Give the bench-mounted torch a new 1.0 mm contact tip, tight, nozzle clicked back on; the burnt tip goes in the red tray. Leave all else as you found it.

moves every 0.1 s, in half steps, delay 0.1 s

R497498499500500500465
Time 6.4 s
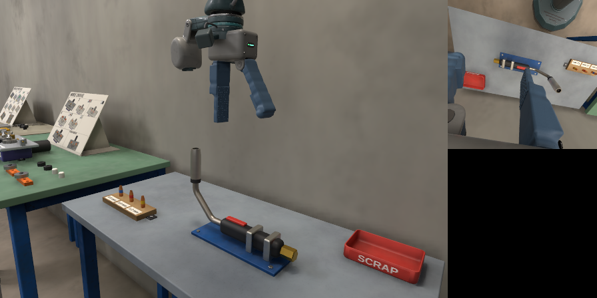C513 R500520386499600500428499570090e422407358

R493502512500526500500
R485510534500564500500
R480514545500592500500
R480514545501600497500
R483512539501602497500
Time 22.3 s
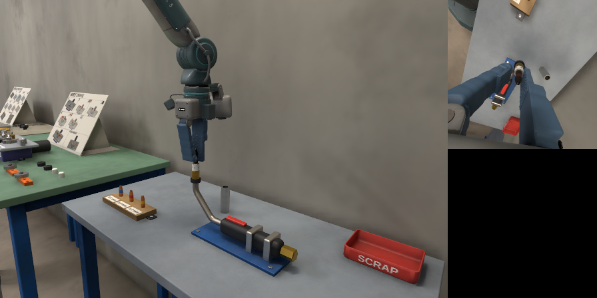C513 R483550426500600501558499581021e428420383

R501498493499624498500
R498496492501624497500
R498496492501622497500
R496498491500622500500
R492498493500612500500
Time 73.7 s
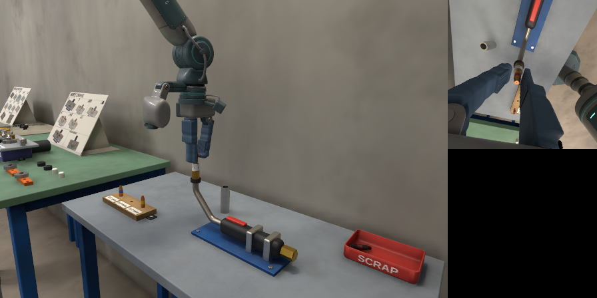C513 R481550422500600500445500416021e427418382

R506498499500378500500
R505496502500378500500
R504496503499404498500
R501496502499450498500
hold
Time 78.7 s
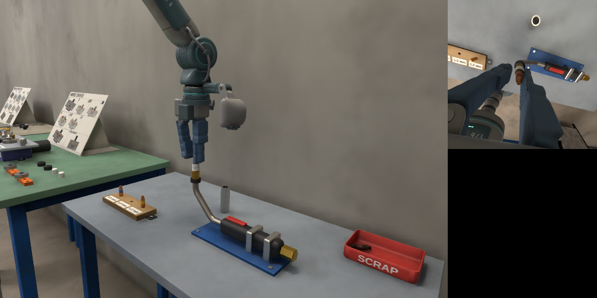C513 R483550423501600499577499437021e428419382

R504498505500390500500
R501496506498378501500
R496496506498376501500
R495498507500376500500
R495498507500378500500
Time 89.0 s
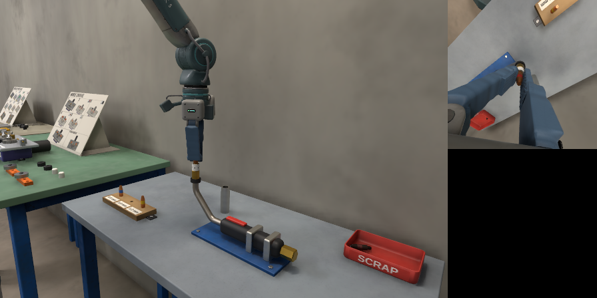C513 R482551426500600501517499599010e428420383

R503498496499622498500
R502498495499622498500
R500498496499622498500
R499498494500622500500
R498498492500624500500
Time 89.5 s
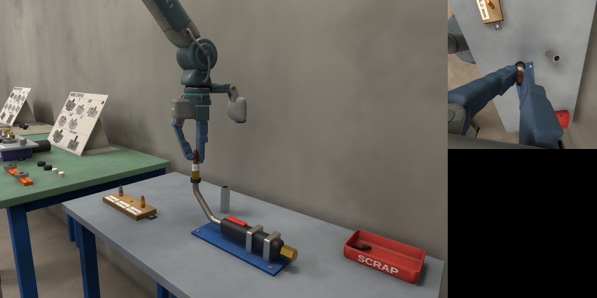C513 R483551425500600500592499539010e428420383

R497498490500624500500
R496498491500624500500
R494498492500596500500
R496498495500550500500
hold
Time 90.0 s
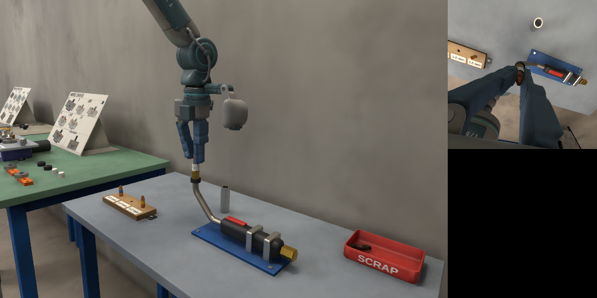C513 R484551424501600500580500440010e428420382

hold
hold
R496498497500500500536
hold
hold
hold
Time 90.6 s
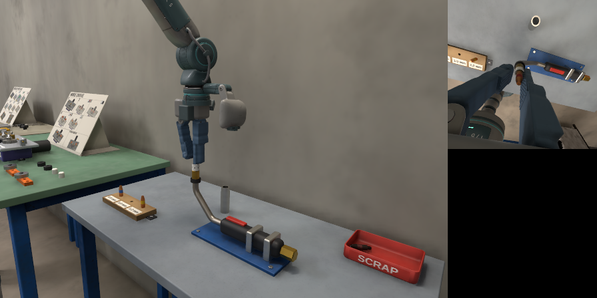C513 R484551423501600500576499435018e428420382

hold
hold
R498480501
R499448498
R504430500
R510438506500498500500
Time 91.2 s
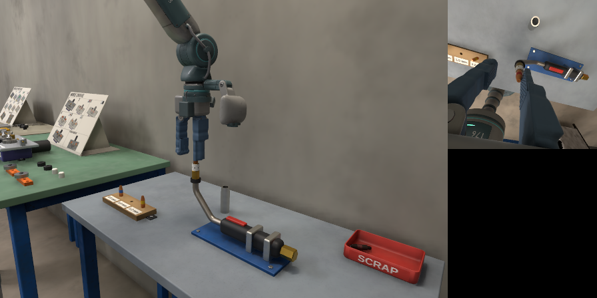C513 R484549423500600500576500435046e426418381

R525470519498496501500
R542500535498494501500
R557534548498492501500
R564562554500488500500
R561584553502488499500
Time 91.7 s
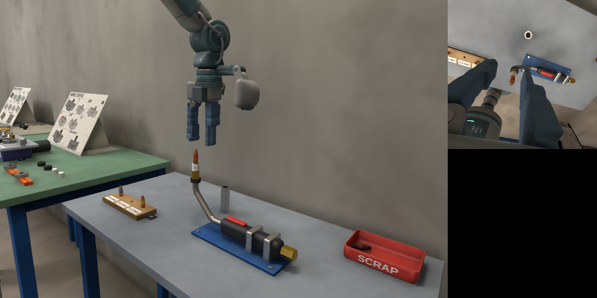C513 R490540429500600499578500438046e430422384

R553596545501488497500
R538596533501490497500
R521588521501492497500
R509562509
R501530502
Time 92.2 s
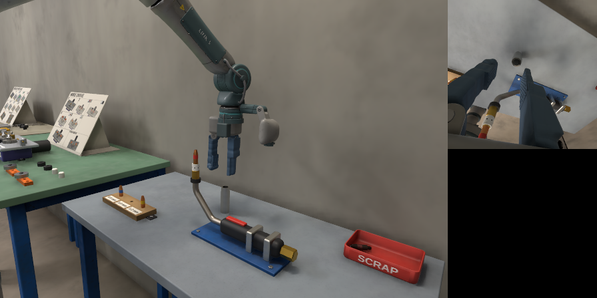C513 R505565441500600499584500446046e443445394

hold
R497496499502500499500
hold
hold
R499522503
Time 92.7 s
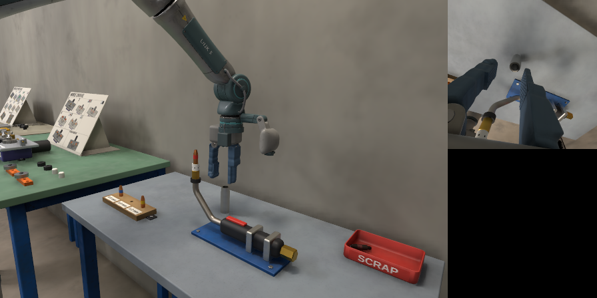C513 R505569441500600499585499447046e444447395

R498546505
R496562506
R495560503
R496548500
R496532500
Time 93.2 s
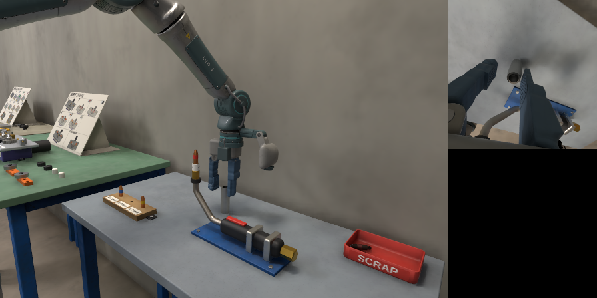C513 R505581442500600499585500447046e447455398

R498514501
hold
hold
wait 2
R497496499500500500460
R497496499500500500460
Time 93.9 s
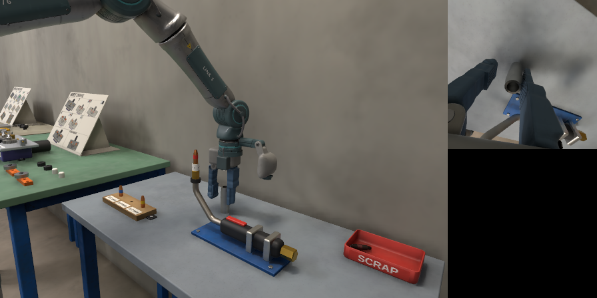C513 R505586442500600499585499447046e447458398

R497498499500500500460
R497498499500500500460
hold
hold
R497492499
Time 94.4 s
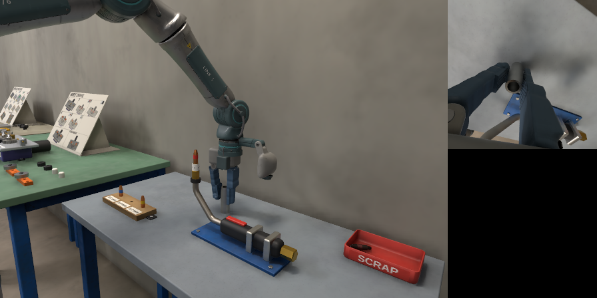C513 R505586442500600499585500447025e447458398

R497466499
R497430499
R496394495
R491374491500498500500
R483368484
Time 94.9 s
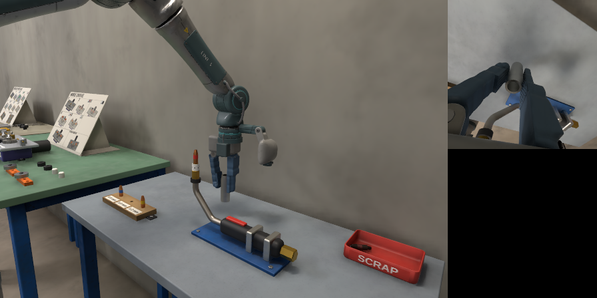C513 R504573442501600500585499447025e444449396

R473370475
R462376463
R451382455
R439400443
R434422437498502501500
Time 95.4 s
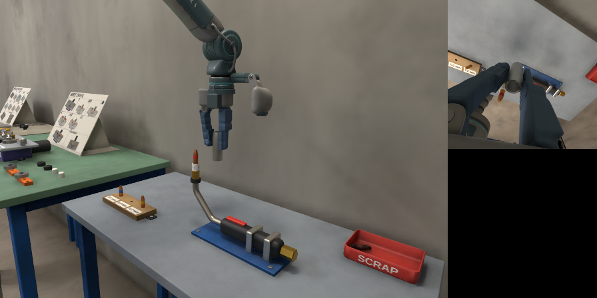C513 R497541434501600500585499447025e432425386

R444460445
R458490460
R477506480
hold
hold
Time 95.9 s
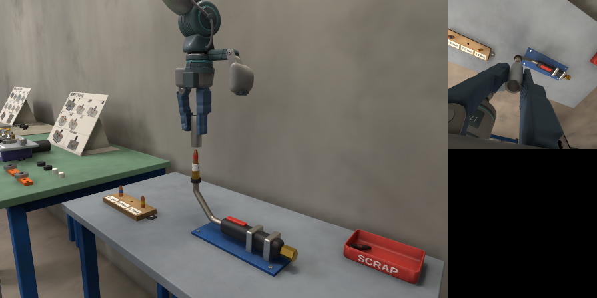C513 R485532423501600500585499447025e422413377

hold
hold
R499518498
R499540498
R497554499
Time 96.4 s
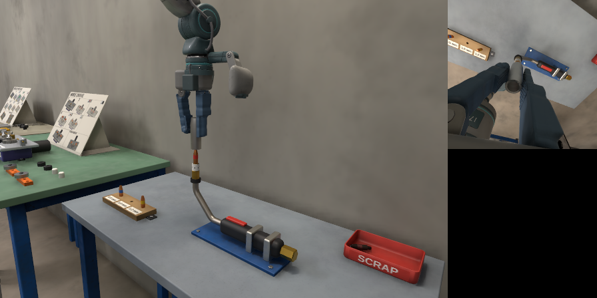C513 R485535423501600499585499447025e422413377

R497552499
R496550497
R496550497
R497542499
R498534501
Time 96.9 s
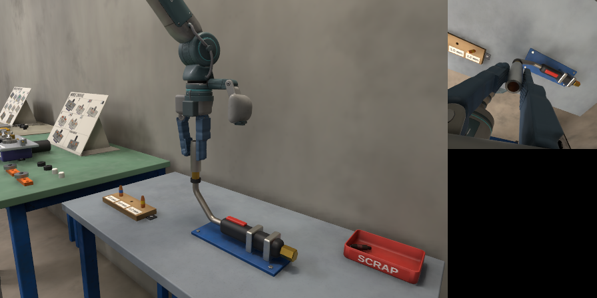C513 R485549423500600499585499447025e428419381

R499528498
R499528498
R499524498
R497514499
R497504499
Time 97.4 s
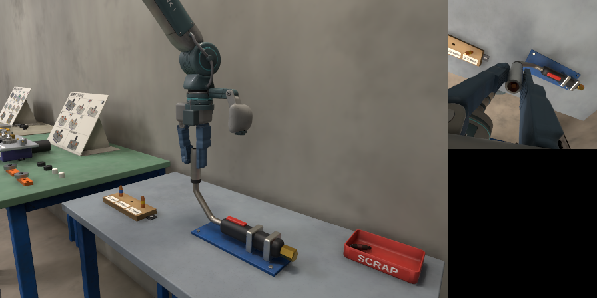C513 R485553423500600500585500447025e431422383

R497494499
R497492499
hold
hold
R499494498500500500535
hold
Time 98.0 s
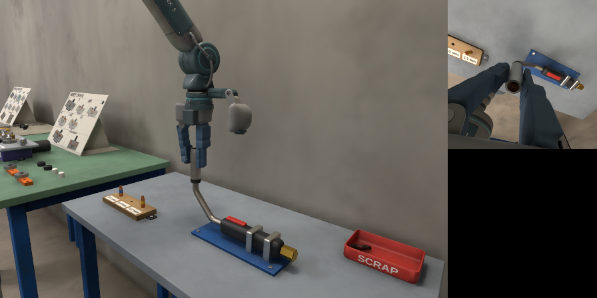C513 R485553423500600499585499447025e430421383

hold
hold
hold
hold
R497484499
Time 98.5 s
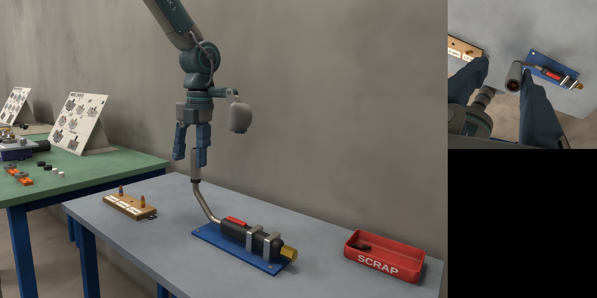C513 R485553423500600499585499447060e430421383

R499458498
R501436497
R500426496
R496432497
R494444496
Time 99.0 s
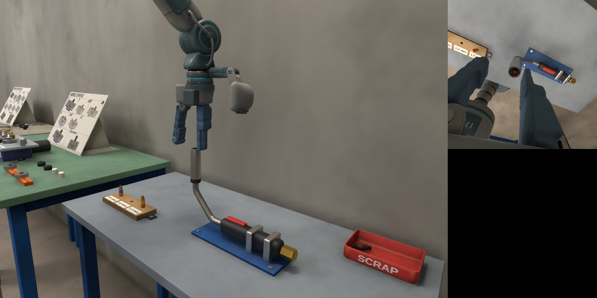C513 R486540422501600500585499447060e426416379

R488456493
R480462487
R472466483
R465470479
R458474474
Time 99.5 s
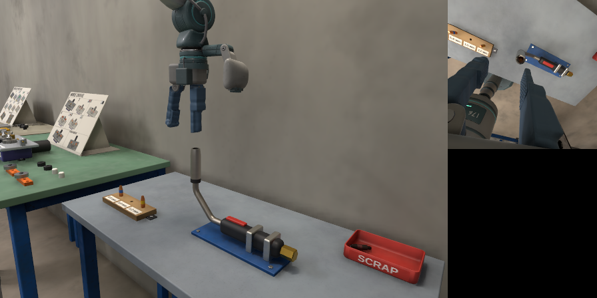C513 R482530420500600500585499447060e419410375

R451474468
R458478474
R478486486
hold
R500500500
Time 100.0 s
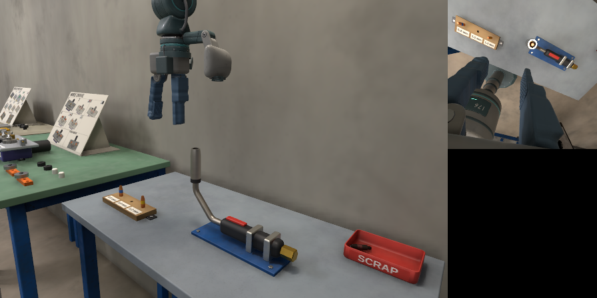C513 R473525414501600500585499447060e411404369

hold
hold
hold
hold
hold
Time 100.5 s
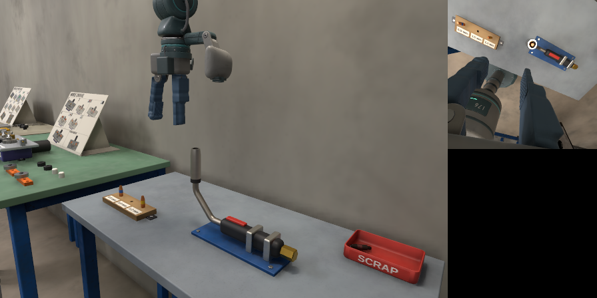C513 R473525414500600499585500447060e411404369

hold
hold
hold
hold
hold
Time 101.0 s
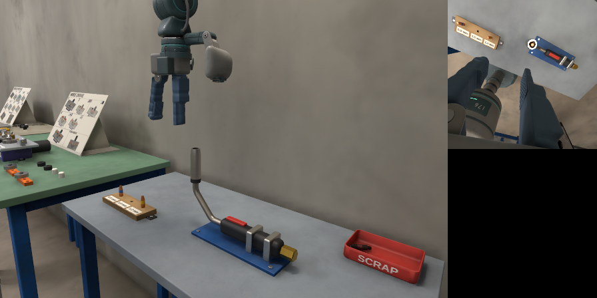C513 R473525414500600499585500447060e411404369

done
